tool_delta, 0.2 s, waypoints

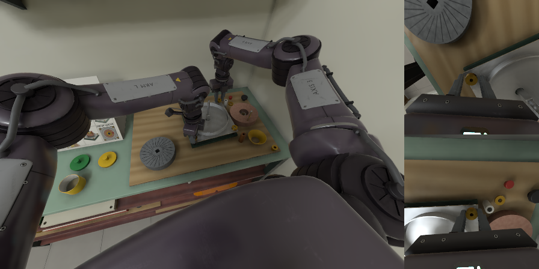R 95 500 593, 0 100 0, 94 0 34, 26. L -35 500 340, 0 100 0, 22 0 98, 37. Base. Head -25 54. Camera 1440, 0 82 58, 100 0 0

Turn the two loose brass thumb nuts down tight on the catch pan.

R500499500500500551474 L501500500500500452500 B500500500
